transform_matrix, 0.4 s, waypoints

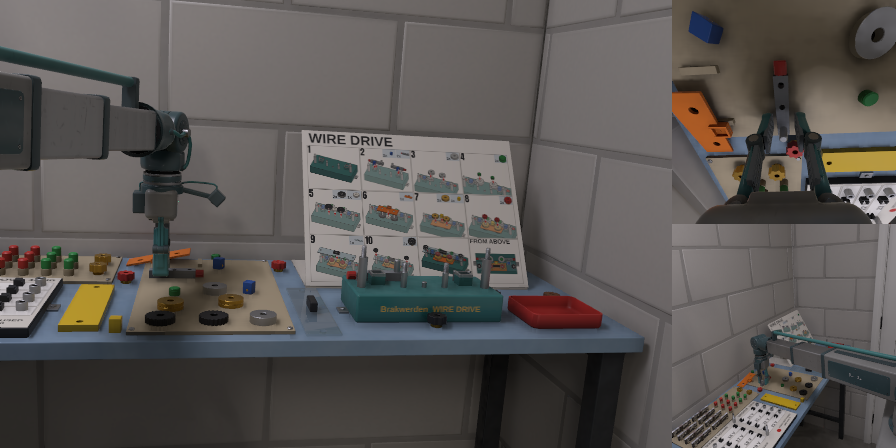R 768 -250 23, 0 -1 -100, -100 0 0, 27. Base. Camera -416 -306 331, 96 -20 -19, -19 -98 6
matrix: -0.003 -1.000 0.000 0.768 -1.000 0.003 -0.005 -0.250 0.005 0.000 -1.000 0.023; gripper: 0.027
base: 0.000 0.000 0.000

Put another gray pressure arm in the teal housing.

matrix: -0.001 -1.000 -0.002 0.768 -1.000 0.001 -0.001 -0.250 0.001 0.002 -1.000 0.017
base: -0.001 0.000 0.000
